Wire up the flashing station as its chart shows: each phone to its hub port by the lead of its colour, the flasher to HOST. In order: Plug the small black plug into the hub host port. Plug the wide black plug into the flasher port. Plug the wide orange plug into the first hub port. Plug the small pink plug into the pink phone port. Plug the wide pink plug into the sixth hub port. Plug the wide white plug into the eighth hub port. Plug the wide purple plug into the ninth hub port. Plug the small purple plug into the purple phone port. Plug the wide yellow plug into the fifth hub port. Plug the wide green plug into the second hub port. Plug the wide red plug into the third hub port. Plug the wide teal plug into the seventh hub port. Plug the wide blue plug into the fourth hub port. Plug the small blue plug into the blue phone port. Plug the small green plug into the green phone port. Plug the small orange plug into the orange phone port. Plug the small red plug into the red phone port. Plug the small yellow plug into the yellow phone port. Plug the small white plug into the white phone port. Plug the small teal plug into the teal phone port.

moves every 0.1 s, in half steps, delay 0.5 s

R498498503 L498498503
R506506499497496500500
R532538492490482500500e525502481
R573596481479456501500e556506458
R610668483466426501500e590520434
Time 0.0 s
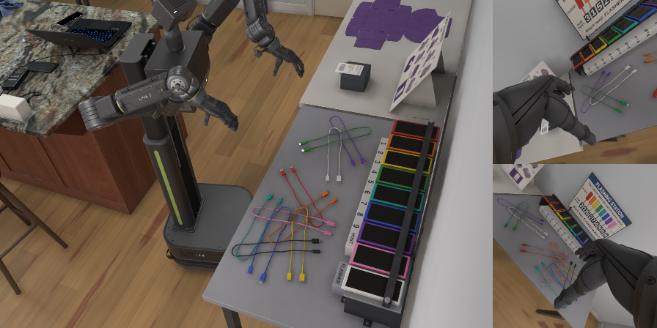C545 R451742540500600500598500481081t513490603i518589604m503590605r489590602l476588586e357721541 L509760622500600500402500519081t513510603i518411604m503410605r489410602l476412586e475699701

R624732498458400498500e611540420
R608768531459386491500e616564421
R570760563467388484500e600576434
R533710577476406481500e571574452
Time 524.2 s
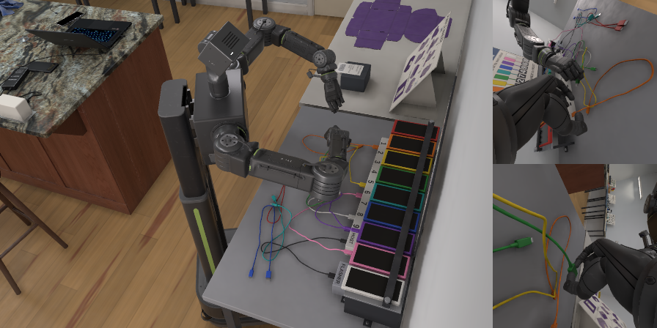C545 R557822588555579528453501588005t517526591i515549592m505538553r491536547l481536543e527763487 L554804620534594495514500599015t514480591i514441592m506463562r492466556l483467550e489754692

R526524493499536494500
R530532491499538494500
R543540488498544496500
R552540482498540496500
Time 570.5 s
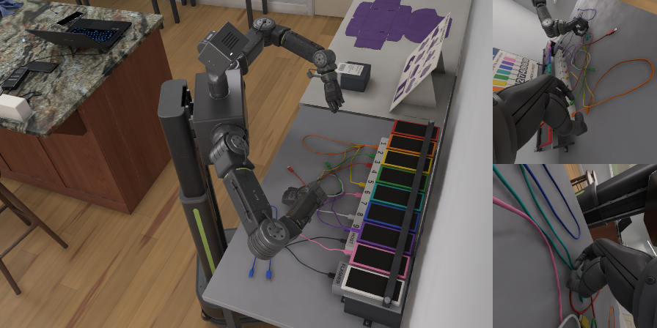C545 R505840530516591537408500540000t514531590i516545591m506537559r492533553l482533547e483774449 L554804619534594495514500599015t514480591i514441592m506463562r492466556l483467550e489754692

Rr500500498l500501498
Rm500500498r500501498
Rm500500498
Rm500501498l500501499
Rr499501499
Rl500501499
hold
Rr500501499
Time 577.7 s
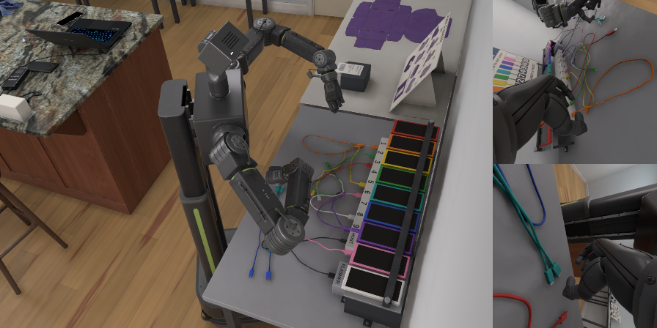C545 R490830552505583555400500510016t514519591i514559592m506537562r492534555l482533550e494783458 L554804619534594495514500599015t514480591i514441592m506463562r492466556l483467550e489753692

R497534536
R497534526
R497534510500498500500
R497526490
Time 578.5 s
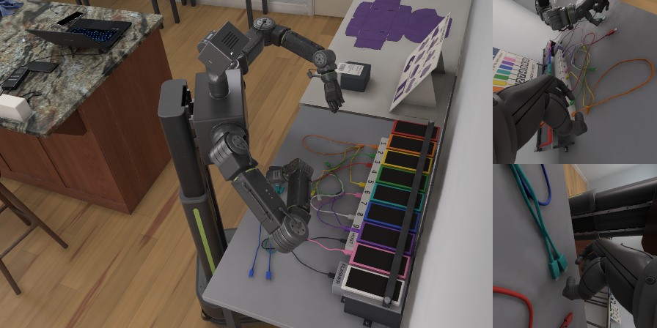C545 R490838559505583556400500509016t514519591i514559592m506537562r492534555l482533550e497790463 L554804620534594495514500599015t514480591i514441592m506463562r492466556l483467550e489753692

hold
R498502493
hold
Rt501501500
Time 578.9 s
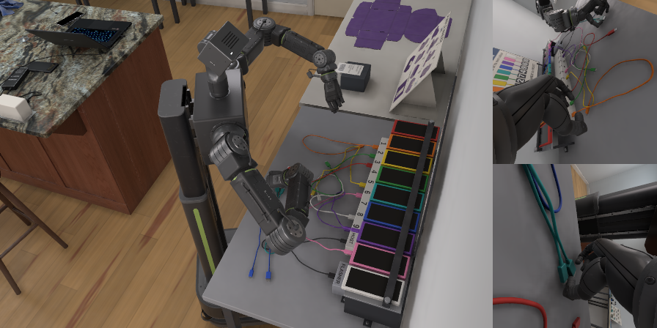C545 R489839554505583556400500508016t513519591i514559592m506537562r492534555l482533550e494788460 L554804620534594495514500599015t514480591i514441592m506463562r492466556l483467550e489753692

hold
Rt502505500i501495500
Rt501505500
hold
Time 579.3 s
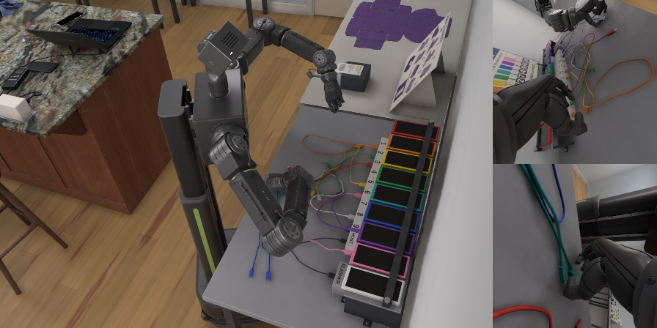C545 R489839552504583556400500508016t513520591i514559591m506537562r492534555l482533550e492787459 L554804620534594495514500599015t514480591i514441592m506463562r492466556l483467550e489753692

Ri501495500
hold
Rt501502500i500496501
Rt501502500i500496501
Rt501501500i500498501
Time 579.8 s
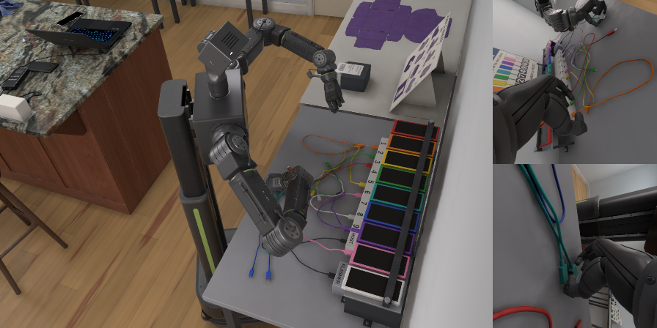C545 R489839552504583556400500508010t514524590i515555591m506537562r492534555l482533550e492787459 L554804620534594495514500599015t514480591i514441592m506463562r492466556l483467550e489753692

Rt501508496i501492496m500500499r500500499
R500502500t503518490i504484489m500500497r500500497l500500498
Rt504524484i506478482
Ri505478483m500500497l501500498
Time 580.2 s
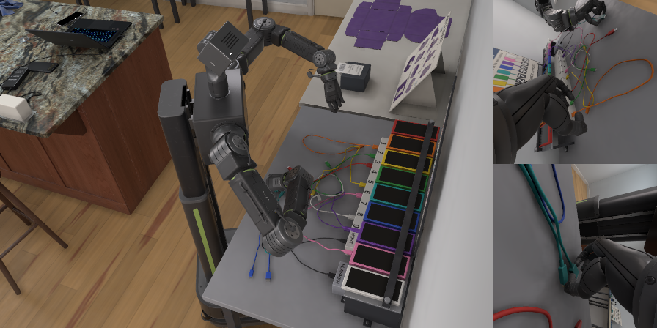C545 R489839552504583556400500508006t514525591i515552591m506537562r492534555l482533550e492787459 L554804619534594495514500599015t514480591i514441592m506463562r492466556l483467550e489753692

Rt504525484i506477483m500500497r500500498l501501498
Rr500500498
Ri506476482m500500497r500500498l500500498
hold
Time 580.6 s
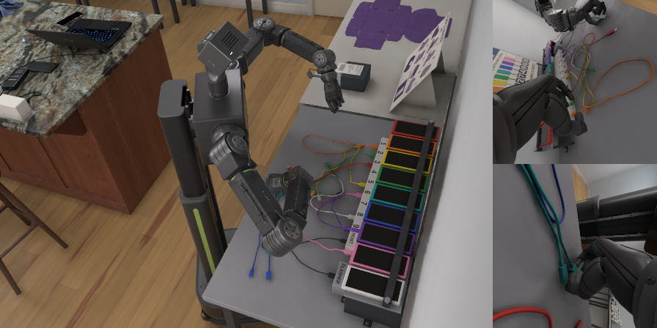C545 R489839552504583556400500508005t514526590i515551591m506537560r492534553l482533548e492787459 L554804620534594495514500599015t514480591i514441592m506463562r492466556l483467550e489753692

Ri506476481m500500498r500500498l500500498
Rm500500498r500500498
hold
hold
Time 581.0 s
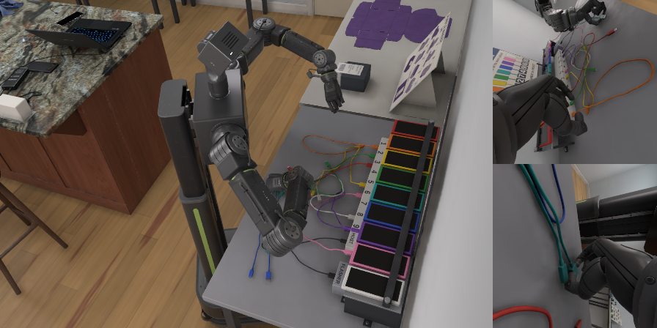C545 R489839552504583556400500508004t514527590i515551592m506537556r492534550l482533546e492787459 L554804619534594495514500599015t514480591i514441592m506463562r492466556l483467550e489753692

R498486499m500501499r500501499l500501499
R498468499
R497448500t503522485i506477483m500501499
R497436500t501519488i504481487m500501499r500501498l500501499
R497430500t500514492i503485491m500501498l500501498e513470493
R497430500m500500499l500501499
R497436500500500500500t501516490i504483488r499501500
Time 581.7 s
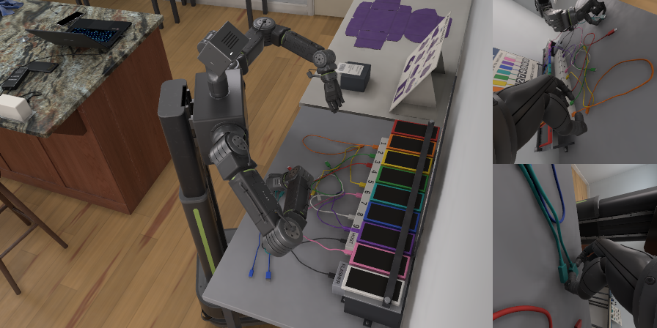C545 R489838552505583556400500508005t515527591i515551592m506537553r492534548l482534544e493786458 L554804619534594495514500599015t514480591i514441592m506463562r492466556l483467550e489753692

R497446500t502519488i504481486
R498466499t502521487i504479484m500500501l500499500
Rt503524485i506477482
R498494499t502520488i505480486
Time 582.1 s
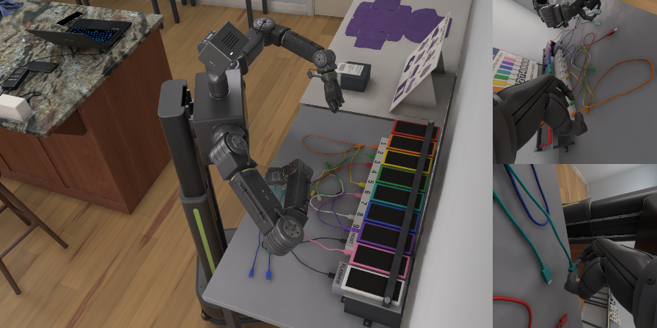C545 R489828552505583556400500509005t515527591i516551592m506539552r492535546l482536542e494782457 L554804619534594495514500599015t514480591i514441592m506463562r492466556l483467550e489754692

Rt501515491i503484489m500500499r500501499l500501500
Rt501511494i503487492
hold
Rm500500501l501499500 B496503499
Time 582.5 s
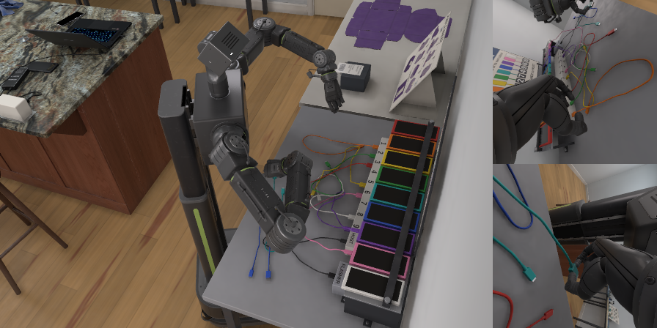C545 R489820552505583556400500509005t514527590i515551592m506538552r491536547l481535542e495779457 L554804619534594495514500599015t514480591i514441592m506463562r492466556l483467550e489754692

B487510496
B476519492
B469525491
Rr500499501l500500501 B471523492
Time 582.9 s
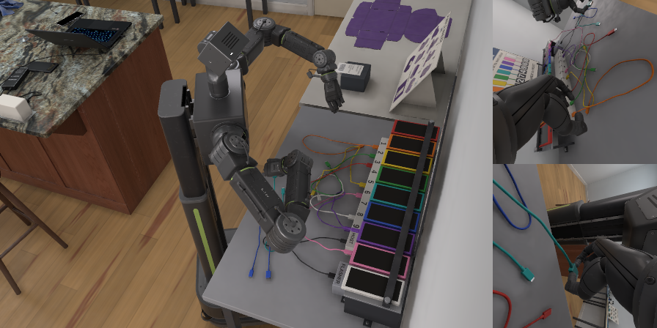C545 R489819552505583556400500509006t514526590i515550592m506538551r491537546l481536542e495779457 L554804619534594495514500599015t514480591i514441592m506463562r492466556l483467550e489754692

B481515494
hold
hold
hold
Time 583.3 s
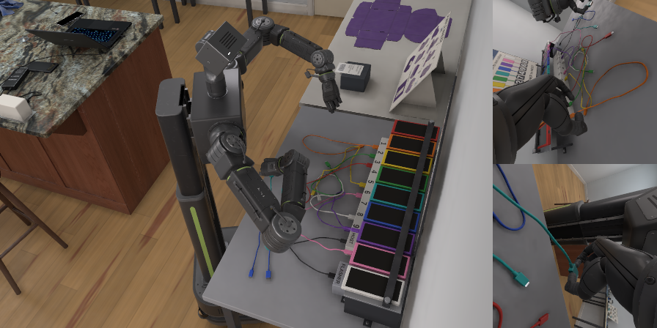C545 R482820556505583556401500510006t514526590i515550592m506538553r491537546l482535542e484779462 L548804622534594495516500599015t514480591i514441592m506463562r492466556l483467550e482754698

hold
hold
hold
hold
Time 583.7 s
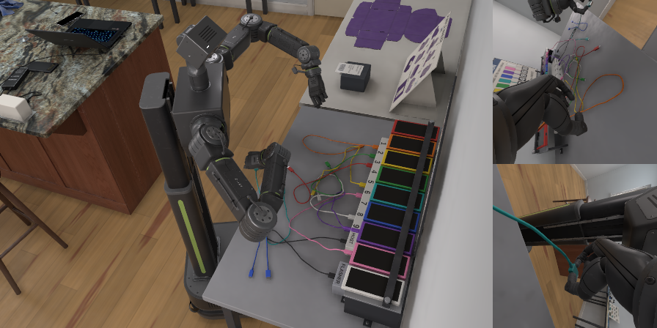C545 R474819562507583555401500512006t514526590i515550592m506538553r491536547l481535543e477779465 L541804627534594494517500599015t514480591i514441592m506463562r492466556l483467550e479754700

hold
R501500498
hold
hold
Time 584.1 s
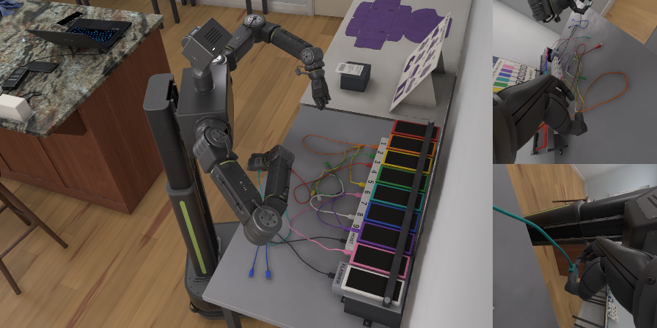C545 R474819561506583556401500512006t514526590i515550592m506538553r491536547l481535543e478779465 L542804627534594494517500599015t514480591i514441592m506463562r492466556l483467550e479754701

R512510491
R528522481
R542532472
R549536467500502500500
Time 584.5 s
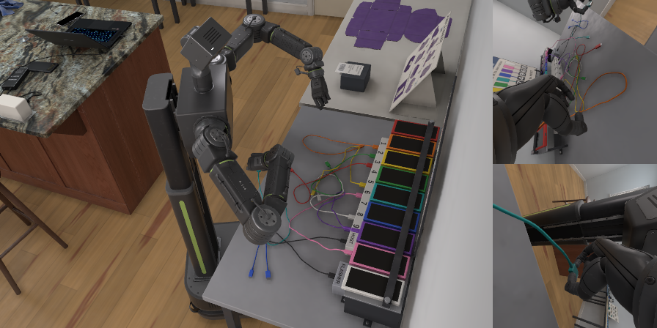C545 R475820561506583556401500512006t514526590i515550592m506538553r491536547l481535543e478779465 L542804626534594494517500599015t514480591i514441592m506463562r492466556l483467550e479754701

R558532462500510500500
R566522458501522498500t500513494i503486491
R571502459501538498500t501516492i504484489
R565484462502548497500t501518491i504482487
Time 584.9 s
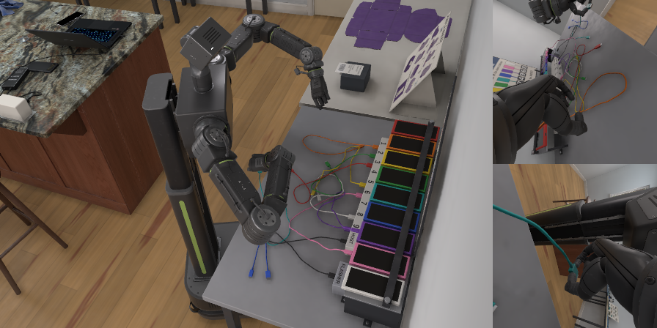C545 R478822559506583556401500511006t514526590i515550592m506538553r491536547l481535543e477779465 L542804627534594494517500599015t514480591i514441592m506463562r492466556l483467550e479754701

R551476471502544497500
R536476480504536498500
R528476487504532498500
R530474485504538498500t502513494i503486491m500500499r500501499l500500499
